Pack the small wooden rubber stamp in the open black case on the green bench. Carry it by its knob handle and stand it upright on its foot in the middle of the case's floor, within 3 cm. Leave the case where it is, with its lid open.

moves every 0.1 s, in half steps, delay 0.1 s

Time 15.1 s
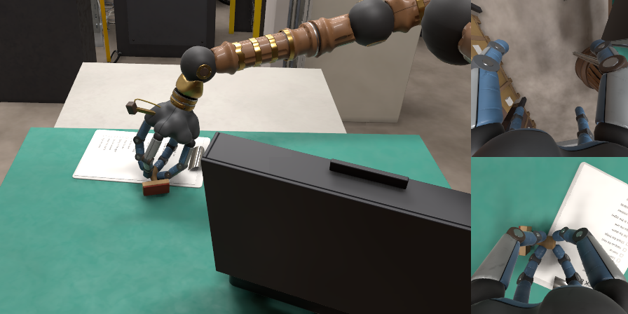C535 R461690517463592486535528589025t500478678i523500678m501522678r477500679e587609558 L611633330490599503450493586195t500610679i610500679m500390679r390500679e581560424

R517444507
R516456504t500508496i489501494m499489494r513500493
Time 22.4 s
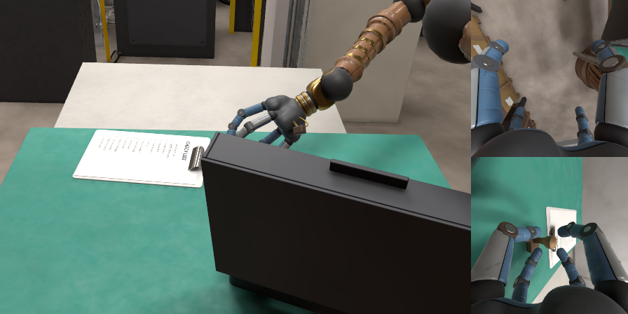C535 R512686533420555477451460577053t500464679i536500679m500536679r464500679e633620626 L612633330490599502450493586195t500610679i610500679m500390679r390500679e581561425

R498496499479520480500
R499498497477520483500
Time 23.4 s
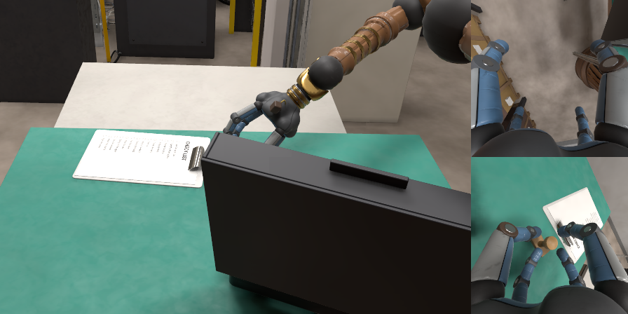C535 R511686532428566479472500596053t500464679i536500679m500536679r464500679e633624623 L612633330490599502450493586195t500610679i610500679m500390679r390500679e581560425

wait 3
R501498498
R499498497
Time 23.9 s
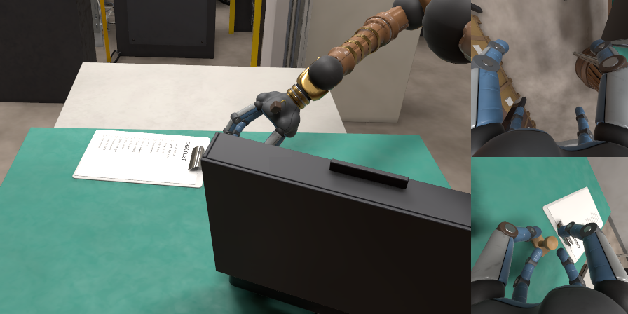C535 R511686532428566479472500596053t500464679i536500679m500536679r464500679e633624623 L612633330490599502450493586195t500610679i610500679m500390679r390500679e581561425

hold
hold
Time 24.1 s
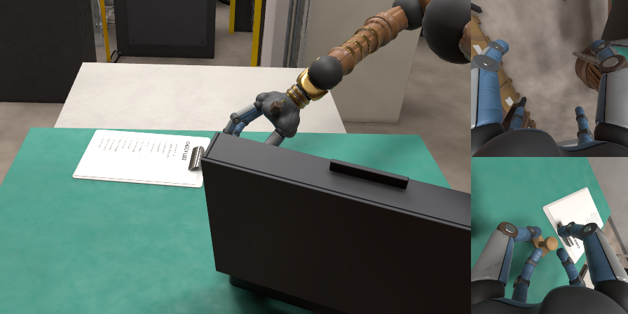C535 R511686532428566479472500596053t500464679i536500679m500536679r464500679e632624622 L612633330490599502450493586195t500610679i610500679m500390679r390500679e581561425

hold
R502498501t500504500i496500500m500496500r504500500
Rt500503499i496500499m500496499r504500499
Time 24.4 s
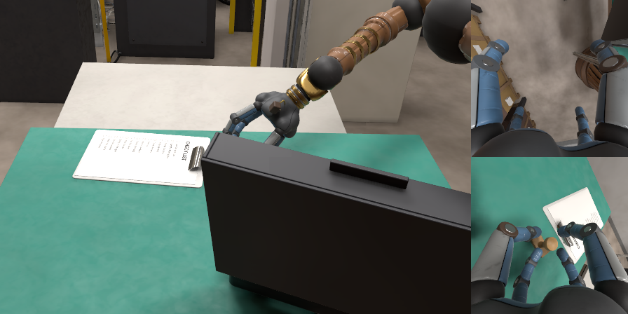C535 R511686532428566479472500596051t500465679i536500679m500535679r465500679e632624623 L612633330490599502450493586195t500610679i610500679m500390679r390500679e581561425

Rt500501500i499500500m500499500r501500500
R502496501t500504500i496500500m500496500r504500500
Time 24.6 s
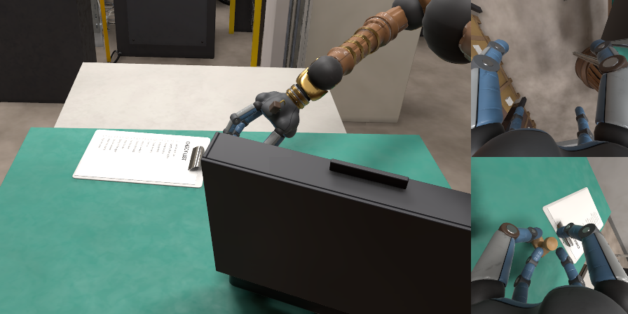C535 R511686532428566479472500596047t500467678i533500678m500533678r467500678e632624623 L612633330490599502450493586195t500610679i610500679m500390679r390500679e581561425

hold
Rt500504500i496500500r504500500
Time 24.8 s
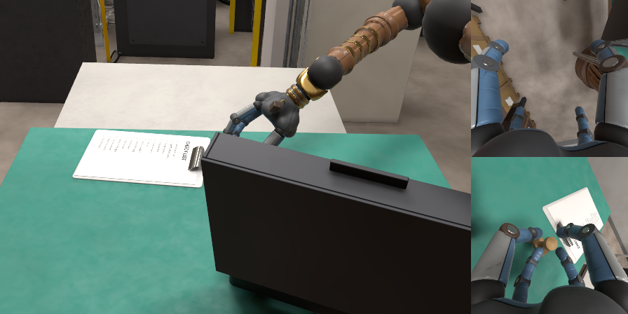C535 R511686532428566479472500596042t500470679i531500679m500531679r469500679e632624623 L612633330490599502450493586195t500610679i610500679m500390679r390500679e581561425

Rt500504500i496500500m500496500r504500500
Rt500504500i496500500m500496500r504500500
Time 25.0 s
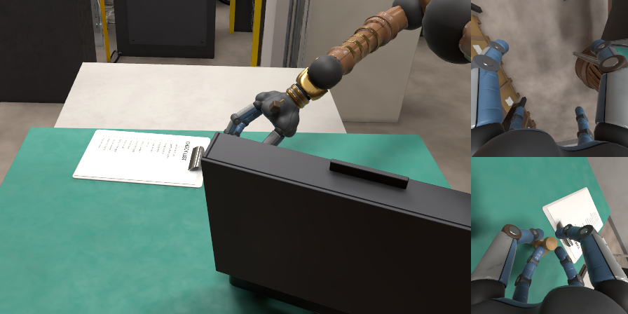C535 R511686532428566479472500596038t500472679i529500679m500529678r471500679e632624623 L612633330490599502450493586195t500610679i610500679m500390679r390500679e581561425

Rt500504500i496500500m500496500r504500500
Rt500504500i496500500m500496500r505500500
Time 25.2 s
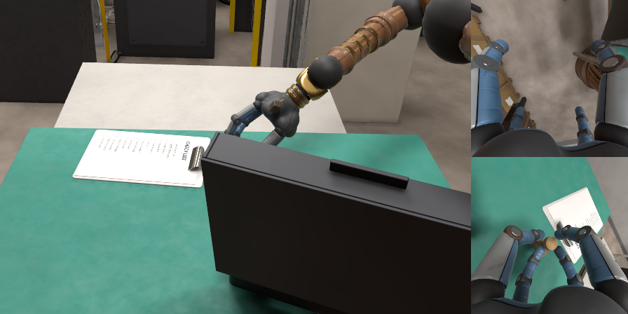C535 R511686532428566479472500596033t500474679i527500679m500527679r473500679e632624623 L612633330490599502450493586195t500610679i610500679m500390679r390500679e581561425

Rt500504500i496500500m500496500r505500500
Rt500504500i495500500m500495500r505500500
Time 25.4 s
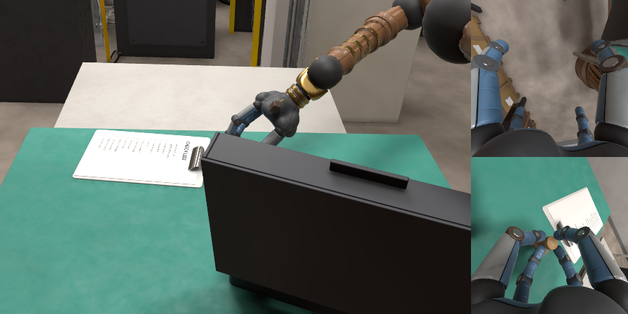C535 R511686532428566479472500596029t500477679i525500679m500525679r475500679e632624623 L612633330490599502450493586195t500610679i610500679m500390679r390500679e581561425

Rt500504501i500501500m500499500r500500499
Rt500501499i497500498m500497498r504500498
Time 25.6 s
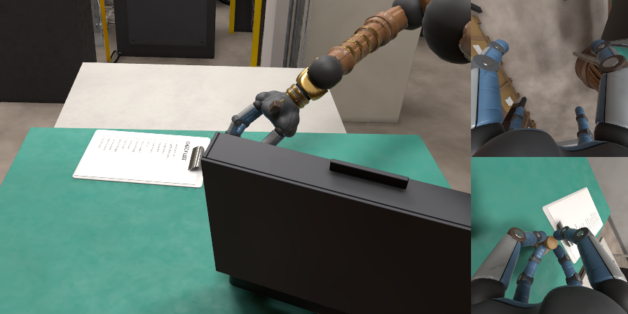C535 R511686532428566479472500596027t500478679i525500680m500525680r476500680e632624623 L612633330490599502450493586195t500610679i610500679m500390679r390500679e581561425

Rt500504497i491500495m500491495r510500495
Rt500506496i488500494m500488494r512500495
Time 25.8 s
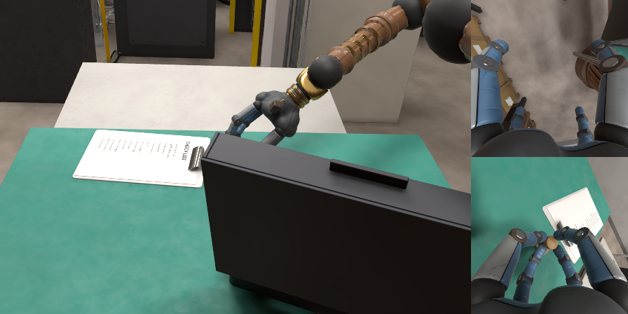C535 R511686532428566479472500596026t500478679i524500679m500524679r477500678e632624623 L612633330490599502450493586195t500610679i610500679m500390679r390500679e581561425

Rr511501495
R503496499m500490496
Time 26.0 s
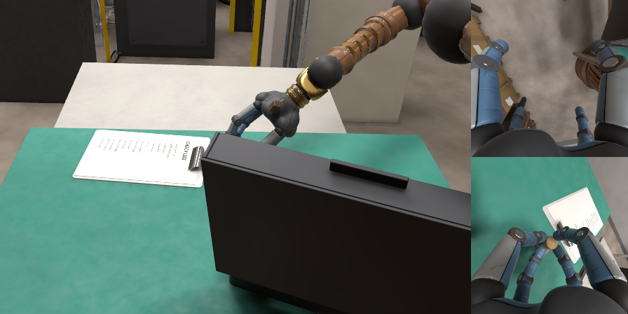C535 R511686532428566479472500596025t500479678i524499678m500523678r478499678e632624623 L612633330490599502450493586195t500610679i610500679m500390679r390500679e581561425

R503484499
R501466498i490501496
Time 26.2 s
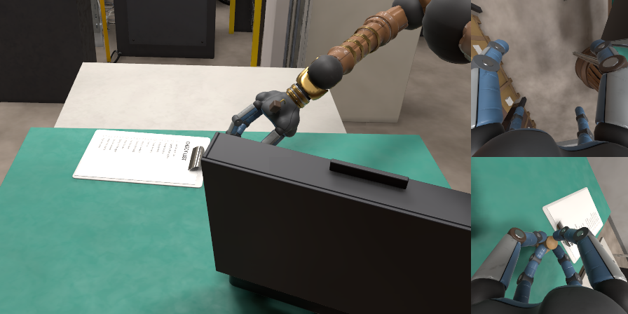C535 R511685532428566479472500596025t500479678i524499678m500523679r478500678e632623623 L612633330490599502450493586195t500610679i610500679m500390679r390500679e581561425

R505448496r509500496e485474508
R508436493e483468511
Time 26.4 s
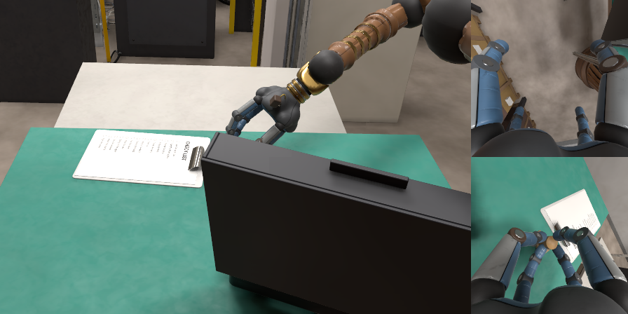C535 R511681532428566479472500596025t500479678i524499678m500523679r478500678e632623623 L612633330490599502450493586195t500610679i610500679m500390679r390500679e581561425

R506442492e485474508
R506456494t500507496i490500495m501490494r510501495e485478503
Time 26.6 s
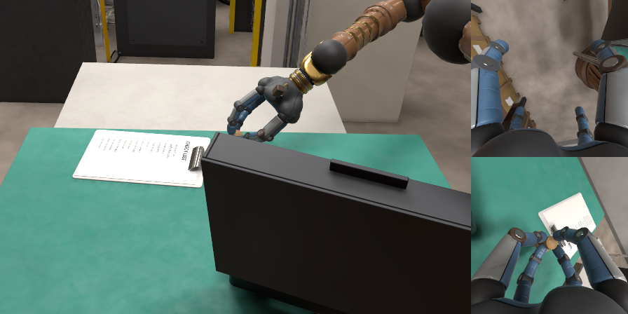C535 R512673531428566479472500596025t500479678i523500679m500523679r478499678e630618625 L612633330490599502450493586195t500610679i610500679m500390679r390500679e581561425

R504476497i489500495m501489494r511501495e490486502
Re494496499
